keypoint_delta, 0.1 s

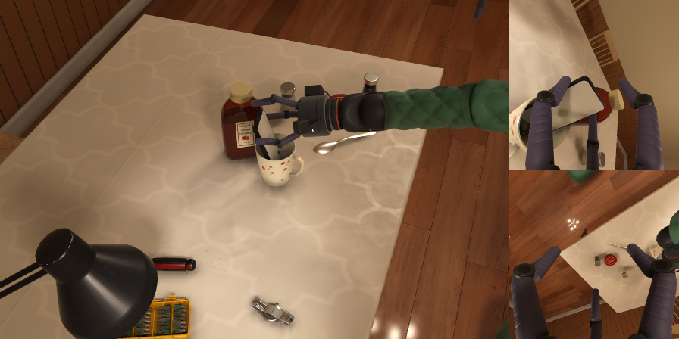R 408 591 993, 0 100 0, -37 0 -93, 102. L -25 799 909, -95 23 20, -22 -97 5, 79. Camera 973, -3 72 69, 100 5 0

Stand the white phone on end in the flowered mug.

R500500500500500500500500500 L500503500496477502506522499
